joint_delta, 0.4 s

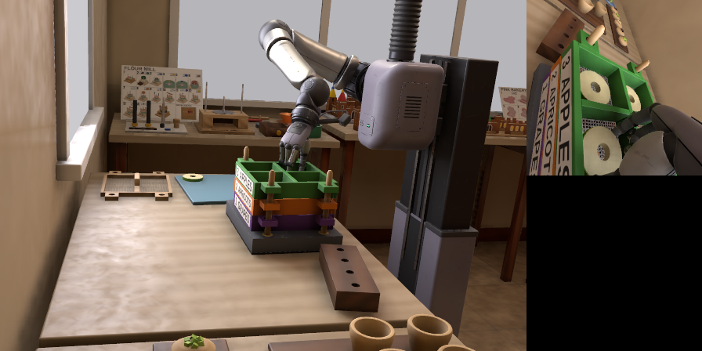R joints 115 15 69 126 -118 -50 79, 346 142 119, 0 0 -100, 68 74 0, 35, tips 13 6 105, 12 70 105, 5 37 56, -8 35 50. Torso joints 793. Base. Camera 706 1284 420, -24 -94 -25, -97 23 7

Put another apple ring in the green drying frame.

R500500500500499500501506t500497500i500505500m500500500r500500500 B500500500
